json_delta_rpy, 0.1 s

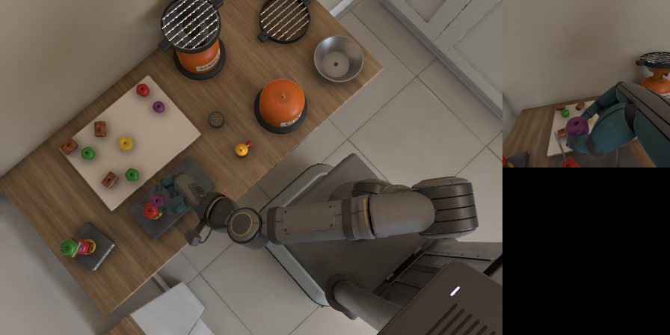R 361 327 210, 36 72 -60, 90 -44 0, 14, tips 12 19 105, 13 53 105, 5 38 53. Base. Camera 182 243 1084, 12 -11 -99, -66 -75 0

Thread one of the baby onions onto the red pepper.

{"arm": {"position": {"x": 3.5, "y": 6.4, "z": -0.6}, "grip": 0.00}}
